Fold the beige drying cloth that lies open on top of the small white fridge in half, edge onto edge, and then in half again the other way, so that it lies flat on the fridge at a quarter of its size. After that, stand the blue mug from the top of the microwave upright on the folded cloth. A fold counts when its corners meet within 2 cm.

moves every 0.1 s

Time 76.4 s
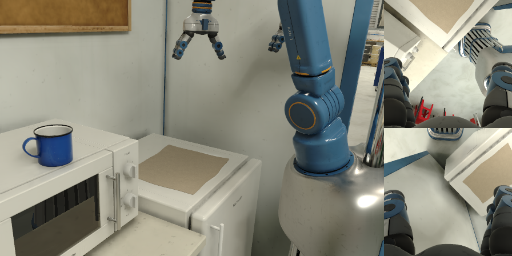C518 R587522559500600500404500473115t500428616i515570617m485570617e654476523 L505528521500600500596500527115t500572616i515429617m485429617e552474459

Li500501500m500501500
R496505499500498500500t500505500i500494500m500494500 L498505504500498500500t500495500i500506500m500506500
R488514499500496500500t500511500i500488500m500488500 L494513511500496500500t500488500i500512500m500512500
R478525500500493500500t500511500i500489500m500489500 L488523521500493500500t500488500i500511500m500511500
R470534500500489500500t500510499i500490499m500490499 L483531529500489500500t500490499i500511499m500511499
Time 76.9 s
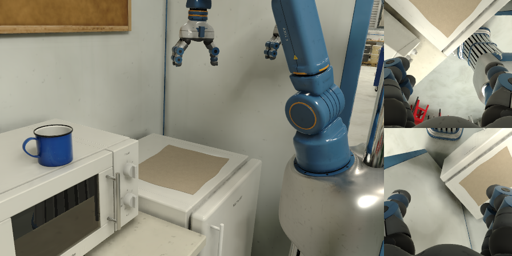C518 R580530558500600500406500465099t500438617i515559618m485559618e651477524 L502535527500600500594500535098t500561616i515441618m485441618e548475464

R465540500500487500500t500510499i500490499m500490499 L480537534500487500500t500490499i500511499m500511499
R462543499500486500500t500511500i500489500m500489500 L479541536500486500500t500489500i500511500m500511500
R461545498500486500500t500511500i500488500m500488500 L479542537501485501500t500488500i500512500m500512500
R460545498500486501500t500512500i500488500m500488500 L478542538501485501500t500488500i500512500m500512500
R460545498500485501500t500511500i500488500m500488500 L479542539501486501500t500488500i500512500m500512500
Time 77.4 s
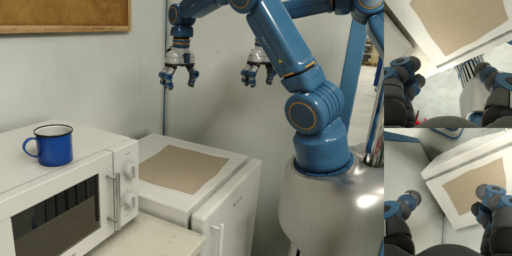C518 R559555557500600500419500442069t500453616i515544618m485544618e633487532 L489558547500600500581500559067t500546616i515456617m485456617e534484484

R461545499501485501500t500511500i500490500m500490500 L479542539501486502500t500497500i500501500m500501500
R461545498501486501500t500505499i500495499m500495499 L479542538502485503500t500494499i500505499m500505499
R461545498500486501500t500502500i500498500m500498500 L479541538502485504500t500497500i500503500m500503500
R461545498500485500500t500503500i500498500m500498500 L479541538502486504500t500495500i500505500m500505500
R461545499501485501500t500510498i500493499m500493499 L479542539503486504500t500495500
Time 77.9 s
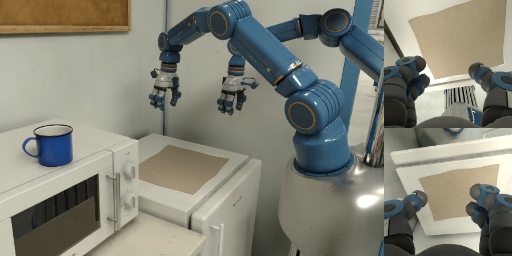C518 R539577556500600500436500423055t500460616i515538617m485538617e612505536 L478579566495600501564502577055t500540616i515462617m485462617e525502506

R463543499501487501500t500503500i500498500m500498500 L479540536503486504500t500488497i500510498m500510498
R467538499500488501500t500505499i500495499m500495499 L482535532502488504500t500497500i500502500m500502500
R474529498500490501500t500497501i500501501m500501501 L486527526502491503500t500501500
R482520499501493501500i500501500m500501500 L491518519502493502500
R490511499 L495509510501496502500
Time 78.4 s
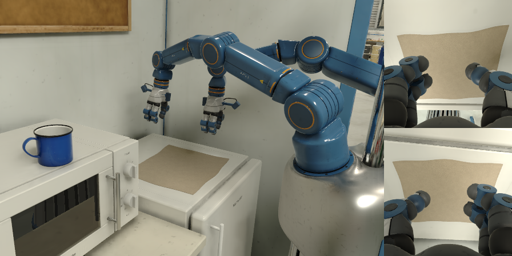C518 R523596555499600500454500411048t500464616i515534617m485534617e597526534 L469596581490599502547503588047t500535615i515466617m485466617e522525521

R497504499500499500500 L498503503
Ri500501500m500501500 Li500499500m500499500
R500499500
hold
hold
hold
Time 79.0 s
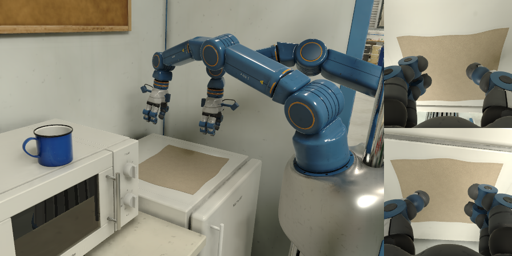C518 R522597555499600500454500411050t500463616i515535617m485535617e595529533 L468597582489599503546503589049t500536615i515465617m485465617e522526522

hold
R500499499 L500498500
hold
hold
R501501500 L500502499
R501510500 L500511500
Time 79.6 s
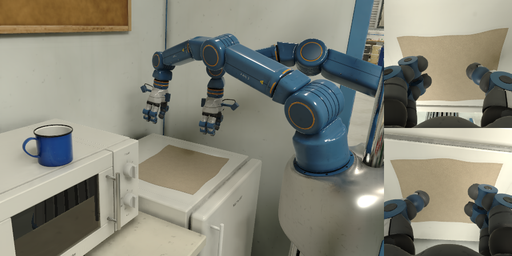C518 R522597554499600500454500411050t500463616i515535617m485535617e595528533 L468597582489599503546503589049t500536615i515465617m485465617e522526522

R501522500 L499522501500499501500
R500535500 L498534502501499502500
R500543501 L498542502501499502500
R501546501500499500500 L498546501501499502500
R501546500 L498546501501500503500
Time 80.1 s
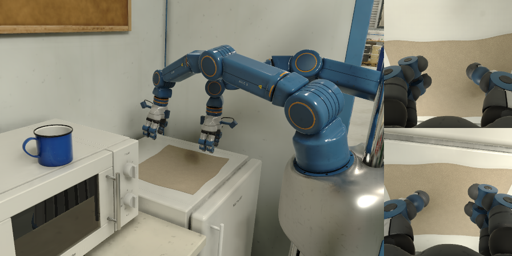C518 R522617555500600500455500411050t500463616i515535617m485535617e593539534 L467616583486599503544503590049t500536615i515465617m485465617e521536525

R501543500 L499543501
R501539500 L500539501
R500530500 L500530500
R500522499 L500522500
R500515499 L500515500
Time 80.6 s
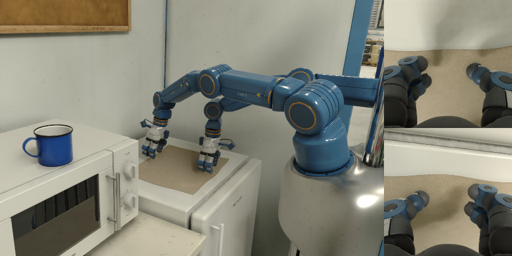C518 R522635555500600500455500411050t500463616i515535617m485535617e591552533 L467634584484599504545504589049t500536615i515465617m485465617e521551527

R500512500 L501512499
R500507500 L500506500
hold
hold
Lt500501501
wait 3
R500501500 Lt500501500
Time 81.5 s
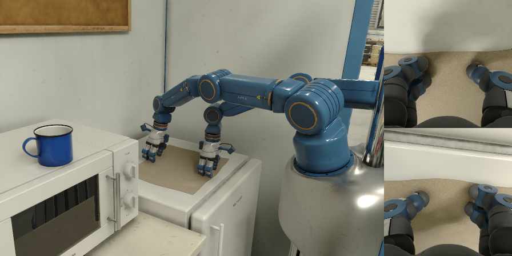C518 R522639555499600500455500411050t500463616i515535617m485535617e591555532 L467639584484599504545504589049t500536616i515465617m485465617e521554527

hold
Lt500502500
Rt500500499
hold
R500502500 L500501500
R500504500 L500502500
R500505499
Rt500500501
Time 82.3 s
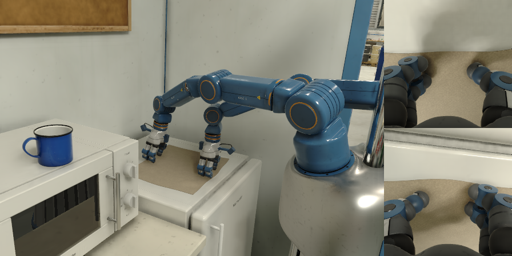C518 R522639555499600501455500411050t500463615i515535617m485535617e591556532 L467639584484599504545504589050t500537616i515465617m485465617e521554527

L500503500
Ri500499500m500499500
Rt500503500i500497500m500497500
R501505496t500505499i500496499m500496499 L501502496499500499500t500501501
R503505490 L502502490498500496500
R503505488t500503500i500498500m500498500 L502503488498500495500
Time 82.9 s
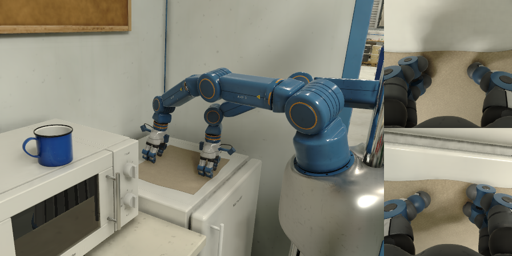C518 R523639554499600501455501411044t500466615i515532616m485532616e591554532 L467639582486599504545503589051t500538616i515465617m485465617e520553526

R502504491t500501501 L501503492
Rt500499501 Lt500499500
hold
R501505499499500499500
Lt500499500
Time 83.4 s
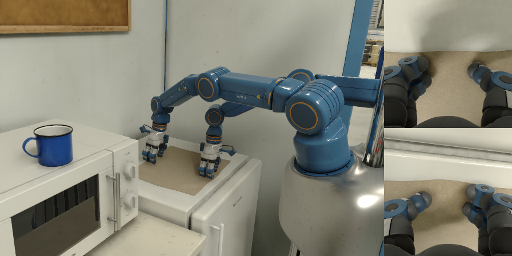C518 R523639552500600501455501411042t500467615i515531617m485531617e591552532 L468639581489599504545502589051t500538616i515465617m485465617e519552525

Ri500501501m500501501 Lt500498500
hold
Rt500503500i500498500m500498500 Lt500494500i500505500m500505500
Rt500510497i500492498m500492498 Lt500489500i500511500m500511500
Rt500516494i500487495m500487495 Lt500487500i500512500m500512500
